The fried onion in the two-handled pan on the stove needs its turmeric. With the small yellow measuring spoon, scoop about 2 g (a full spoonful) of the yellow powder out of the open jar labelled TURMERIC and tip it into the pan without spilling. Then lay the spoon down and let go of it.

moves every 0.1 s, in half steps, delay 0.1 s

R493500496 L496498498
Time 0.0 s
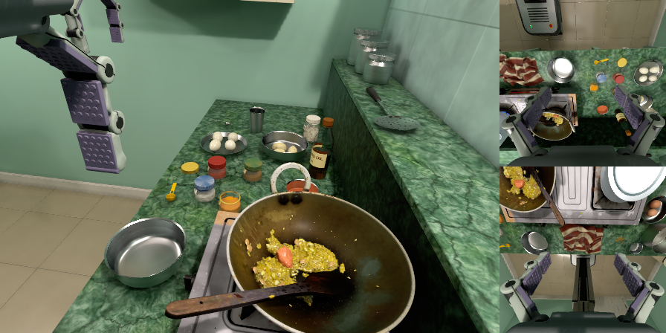C533 R474528275500600500488500401106e400498252 L429529392500600500512500599106e353496408

L497498500
L504502504499506499500
L512510513499514496500
L526520525496524493500
L537532540495532488500
L548546551493540487500
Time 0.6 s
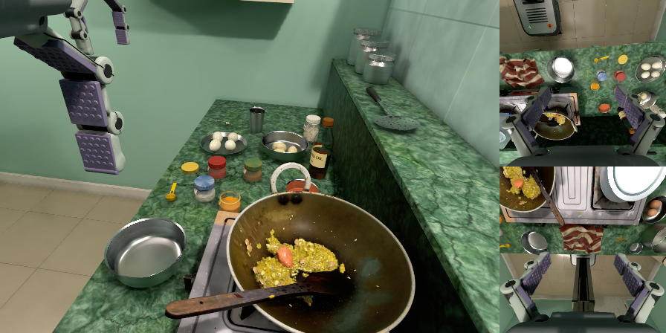C533 R474528274500600500487500401106e400498252 L432530394502600499519501598106e354498408

L553562563493548484500
L557580573496556484500
L557600578499562484500
L551618581501564486500
L544638579502566487500e532600503
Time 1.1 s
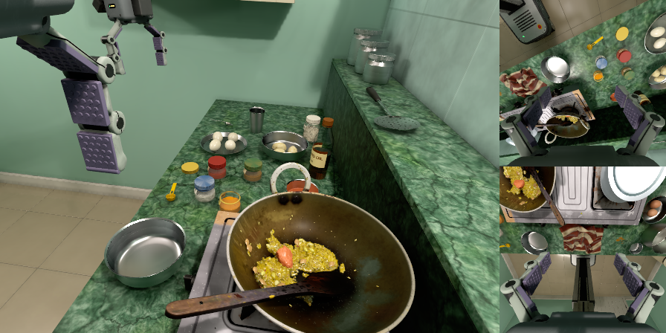C533 R474528275500600500487500401106e400498252 L443544407510599491552502585106e360513412

R492500497 L533654576505566490500e530610497
L519666570506568492500e529610490
Re500502500 L505672558507566496500
L491672546507564499500
L480666532506558503500
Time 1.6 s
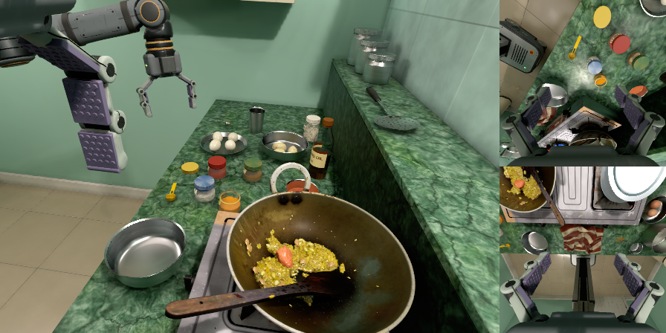C533 R475528275500600500488500401106e401499252 L451576424511598487586497551106e366534411

L474652519504554504500
L471630510504546504500
L472606505504538504500
L476576501503528503500
L482544498
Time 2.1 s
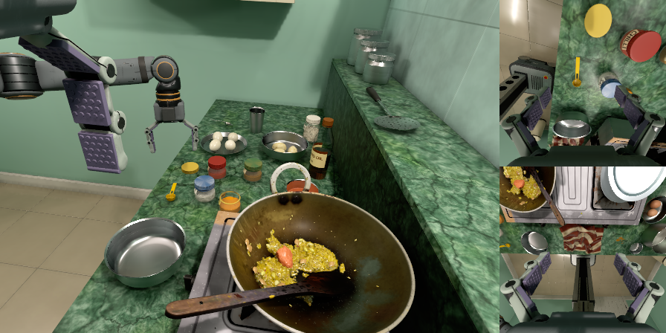C533 R475528275500600500487500401106e400498252 L447607429503599486599499515106e369550407

L489518497501508501500
hold
hold
hold
hold
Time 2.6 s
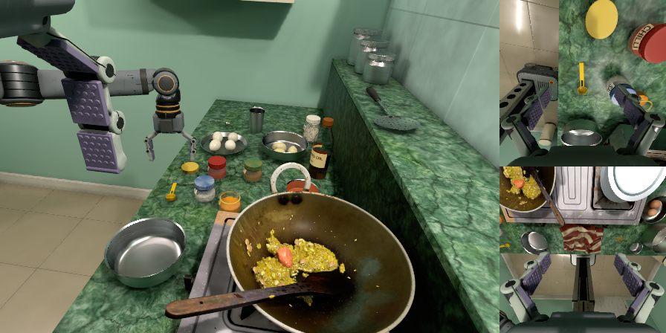C533 R474528275500600500487500401106e400498252 L445613429501599486600500508106e369553405

hold
L494496497
L493494496
hold
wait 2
L494500497500500500460
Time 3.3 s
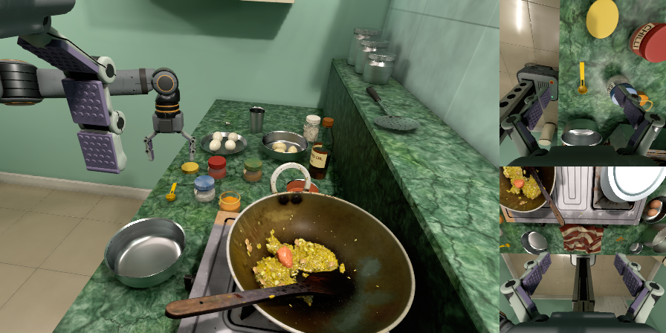C533 R474528275500600500487500401106e400498252 L445613428501599486600500508106e368552406

L494508497500500500460
L493520498499500499460
L493532498499500499460
L493540498500500500460
L494546497500500500460
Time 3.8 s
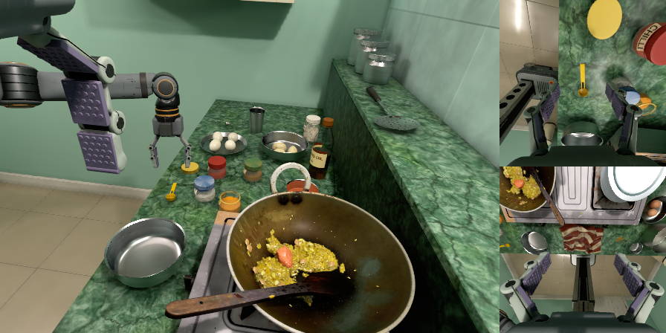C533 R474528275500600500487500401106e400498252 L444617428501599486600500508074e368554405

L494544497501502499462
L494542497
L493532498
L494522497
hold
